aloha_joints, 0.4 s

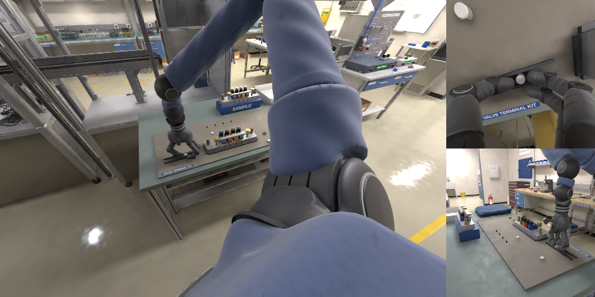R joints -47 137 29 126 -51 9 -62, 606 -333 15, 0 0 -100, -74 -67 0, 21, tips 0 -22 158, 15 21 160, -15 21 160. Torso joints 596. Base. Head -48 44. Camera 110 -67 586, 48 -53 -70, -74 -67 0
[-0.821, 2.391, 0.511, 2.208, -0.889, 0.151, -1.079, 0.13, 0.000, -0.022, 0.158, 0.015, 0.021, 0.160, -0.015, 0.021, 0.160, 0.596, 0.000, 0.000, 0.000, -0.839, 0.766]

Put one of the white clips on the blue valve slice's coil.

[-0.824, 2.391, 0.510, 2.206, -0.887, 0.149, -1.080, 0.07, 0.000, -0.017, 0.159, 0.015, 0.016, 0.160, -0.015, 0.016, 0.160, 0.596, 0.000, 0.000, 0.000, -0.838, 0.766]
